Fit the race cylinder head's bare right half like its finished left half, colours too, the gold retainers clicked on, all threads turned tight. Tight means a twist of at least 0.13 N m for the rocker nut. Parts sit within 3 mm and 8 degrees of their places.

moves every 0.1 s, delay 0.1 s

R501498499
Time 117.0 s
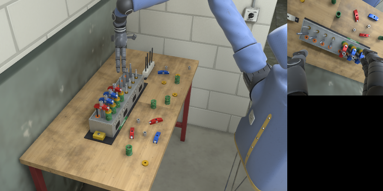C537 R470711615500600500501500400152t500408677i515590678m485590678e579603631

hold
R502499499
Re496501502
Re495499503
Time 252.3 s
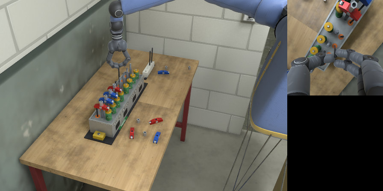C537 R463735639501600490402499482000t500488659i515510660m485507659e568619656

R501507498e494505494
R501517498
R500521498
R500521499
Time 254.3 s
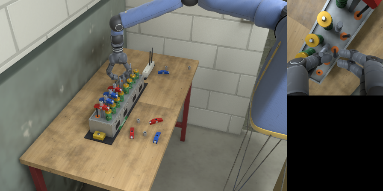C537 R463755639501600490402499482013t500481659i515518661m485516660e565631654

hold
Ri500499500
hold
hold
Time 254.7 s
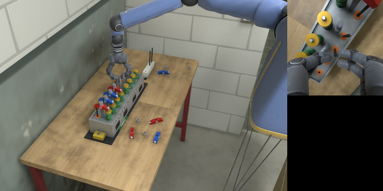C537 R463755639501600490402499482014t500481659i515518661m485517660e565631654

hold
hold
R501488498t500495499i500505499m500505500
R502477499t500493499i500507499m500507500
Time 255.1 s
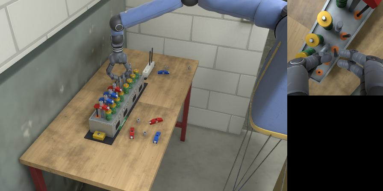C537 R463755639501600490402499482014t500481659i515517661m485517660e565631654

R503464503t500494500i500507500
R507458510501500500500m500504500e505475504
R515465523e511477510
R522477537e518486516
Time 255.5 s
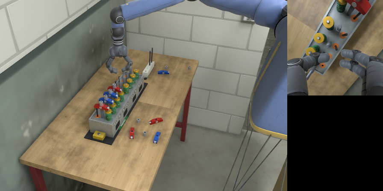C537 R464742642500600491402499482027t500475659i515524660m485524660e569623657

R526489544501500499500
R527495546502500499500
R526494546502500500500
R527500544
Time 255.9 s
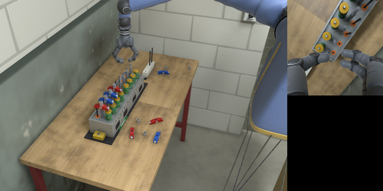C537 R473736657501600492402499482028t500474659i515525660m485524660e579617666

R526501544502500500500e520499515
R526502544
R526502544502500500500
R527505545503500500500
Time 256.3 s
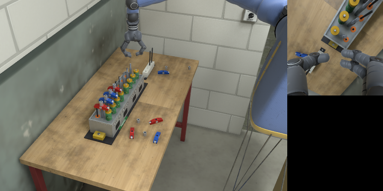C537 R486737680500600495402499482028t500474659i515525660m485524660e590616674

R526505545
R526505544502500500500e514505509
R527507544502500500500e513504508
R526507544502500501500e512507507
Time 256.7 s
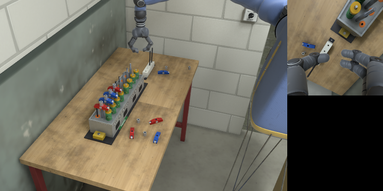C537 R498740700500600497402500481028t500474659i515525660m485524660e600618680

R525509543e509510506
R524509540502501500500
R517508529
R513509518
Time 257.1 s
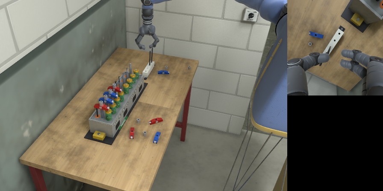C537 R508744719500600499402499482028t500474659i515525660m485524660e606619683

R505502508
hold
hold
hold
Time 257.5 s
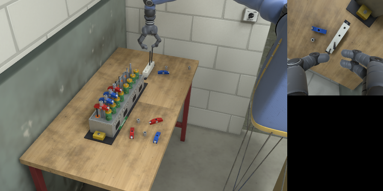C537 R511747725500600499402500482028t500474659i515525660m485524660e607621684

R503503496501499501500t500506500i500496500m500496500
R504509494501499502500t500507500i500495500m500495500
R505514494500500503500i500495500m500495500
R504515494500500503500t500503500i500495500m500495500
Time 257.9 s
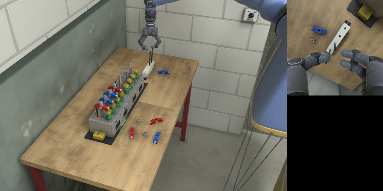C537 R512749724499600500402499481021t500478659i515522660m485522660e609622685

R503512496t500499499i500499499m500499499
R500507497t500500499i500498500m500498500
R500503498i500499499
Rt500502499i500497499m500497499
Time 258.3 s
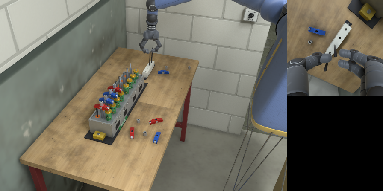C537 R513755723496600500402497481016t500480658i515519660m485518660e612625686

Rt500500501i500499500m500499500
Rt500502500i500498500m500499500
Rt500500501i500500501
R501498498t500503500i500498500m500497500
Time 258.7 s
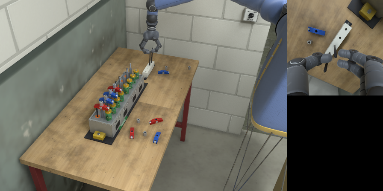C537 R513755723496600500402496481012t500482658i515516659m485517660e612626686

Rt500504500i500496500m500496500
Rt500505500i500495500m500496500
Rt500504500i500496500m500496500
Rt500504500i500495500m500496500
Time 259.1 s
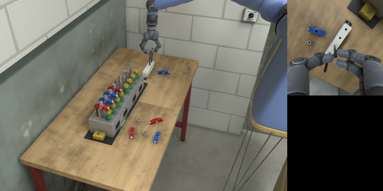C537 R513755722496600500402496481005t500485658i515513660m485513660e612626686

Rt500504500i500495500m500496500
Rt500499500i500501500m500496500
Rt500500499i500499499m500500499
Rt500502498i500498498m500500499
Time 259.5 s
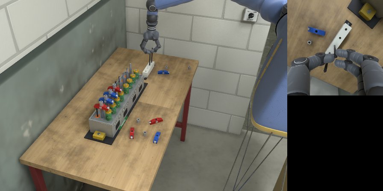C537 R513755722496600500402496481000t500487659i515511660m485508660e612626686

Rt500504498i500496498m500499499
hold
Ri500496498
hold
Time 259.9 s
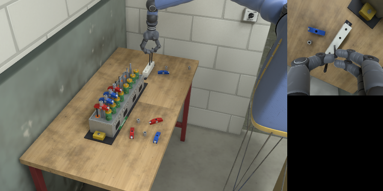C537 R513756722496600500402496481000t500489658i515511660m485508658e612626686

Rt500503499m500499500
R501496499
R501488499i500495498
R500478498m500499500
R495466499
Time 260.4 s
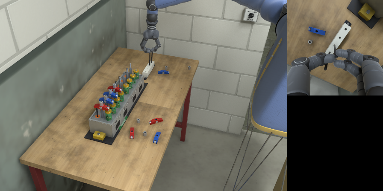C537 R513753723496600500402496481000t500489658i515511660m485507658e612625686

R487459501
R474461498
R462467492499500499500e452489475
R457472482
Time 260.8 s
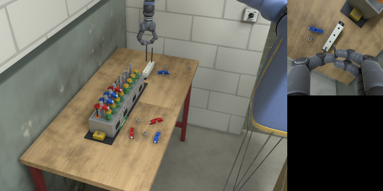C537 R507739723496600500402496481000t500489658i515510660m485506658e609619685

R460476473
R465480464500500500500
R470485459499500500500
R474489454
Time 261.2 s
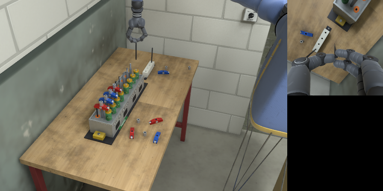C537 R487728711497600499402496481000t500489658i515510660m485506658e593614676

R476492452499500499500e474500481
R478494449e476500482
R482495448499500499500e480502485
R486498447e484504488
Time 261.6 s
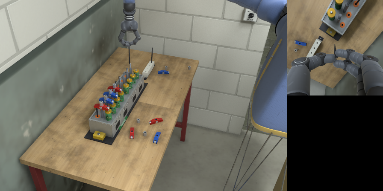C537 R476726690497600498402497481000t500489658i515510660m485506658e584612670

R489500447498500500500e486504489
R492502447
R495501451
R499502462
